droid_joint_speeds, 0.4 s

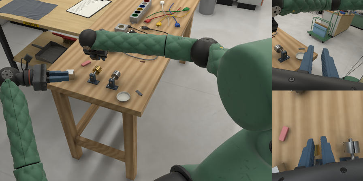R joints 77 6 -84 62 -134 90 94, 1009 60 118, 39 -32 -86, -63 -78 0, 15. L joints 33 25 -3 90 113 -100 119, 788 268 245, -17 -98 -14, -99 17 0, 18. Torso joints 698. Camera -65 320 951, 66 -28 -70, -39 -92 0

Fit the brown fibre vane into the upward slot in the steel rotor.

[0.01, 0.38, -0.01, 0.42, 0.07, -0.34, -0.62, 0.86, 0.00, 0.00, 0.00, -0.01, 0.00, 0.00, 0.00, 0.84, 0.000]
